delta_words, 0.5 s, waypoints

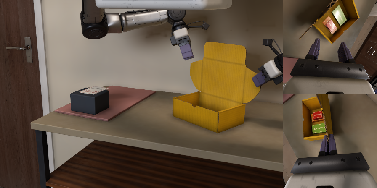R 411 277 1141, -50 64 58, 77 2 64, 2. L 186 216 1320, 28 91 -31, -21 -25 -94, 54. Base. Camera 451, 0 27 96, 100 0 0

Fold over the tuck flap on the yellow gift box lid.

R right 0 tipaway 0 close 2 L right 79 up 49 away 59 tipaway 4 cw 31 tipright 18 B500500500
